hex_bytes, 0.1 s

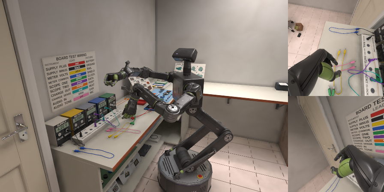R -235 300 1147, -7 42 -90, -96 -28 -6, 12, tips 15 28 124, 15 66 126, 7 43 74, -10 40 66, -22 39 59. L -159 536 1167, -53 76 38, -1 -46 89, 10, tips 15 -29 124, 15 -64 125, 6 -44 75, -10 -40 66, -21 -39 60. Base. Camera 665, -1 32 95, 100 2 0

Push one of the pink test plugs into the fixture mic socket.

800800800800800800E0C80080080080080080080080080080080080080080080080E7F28298C7859889E538008008008008008008008008008008008008008008007FD7FE7FF
